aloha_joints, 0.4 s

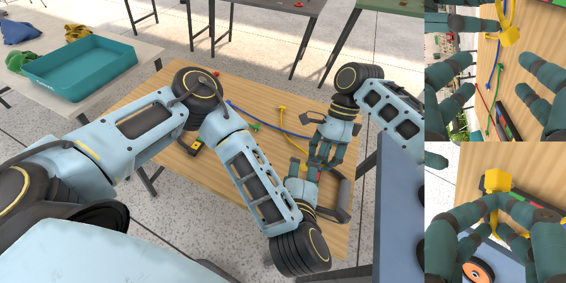R joints 83 5 -84 46 93 -110 24, 507 -74 141, -39 -10 -91, 86 31 -40, 0, tips 19 -2 130, 19 6 133, -19 8 133, -19 -11 133. L joints 86 1 -112 117 -157 112 -51, 429 -28 160, 90 11 -42, -40 -14 -91, 43, tips 19 30 131, 19 -30 131, -19 -30 131, -19 30 131. Torso joints 715. Base. Camera 119 38 588, 53 31 -79, 51 -86 0
[1.497, 0.012, -1.960, 2.037, -2.747, 1.962, -0.897, 0.39, 0.019, 0.030, 0.131, 0.019, -0.030, 0.131, -0.019, -0.030, 0.131, -0.019, 0.030, 0.131, 1.454, 0.083, -1.474, 0.808, 1.622, -1.920, 0.412, 0.00, 0.019, -0.002, 0.130, 0.019, 0.006, 0.133, -0.019, 0.008, 0.133, -0.019, -0.011, 0.133, 0.715, 0.000, 0.000, 0.000]

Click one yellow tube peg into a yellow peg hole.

[1.600, 0.211, -1.942, 2.180, -2.657, 1.661, -0.721, 0.39, 0.019, 0.031, 0.131, 0.019, -0.030, 0.131, -0.019, -0.030, 0.131, -0.019, 0.030, 0.131, 1.460, 0.083, -1.487, 0.808, 1.635, -1.916, 0.413, 0.00, 0.019, 0.034, 0.097, 0.019, -0.046, 0.068, -0.019, -0.045, 0.069, -0.019, 0.042, 0.072, 0.715, 0.000, 0.000, 0.000]
